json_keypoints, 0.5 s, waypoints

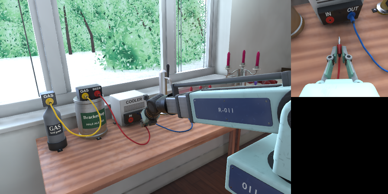R 32 -700 844, -11 -71 -69, -99 16 -1, 13. Base. Camera 502 115 1269, -49 -82 -29, -85 52 -5
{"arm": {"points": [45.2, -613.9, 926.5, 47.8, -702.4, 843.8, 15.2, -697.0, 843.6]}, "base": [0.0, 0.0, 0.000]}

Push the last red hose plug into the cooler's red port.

{"arm": {"points": [41.1, -663.9, 905.1, 52.7, -750.5, 822.3, 32.5, -750.7, 822.2]}, "base": [0.0, 0.0, -0.001]}
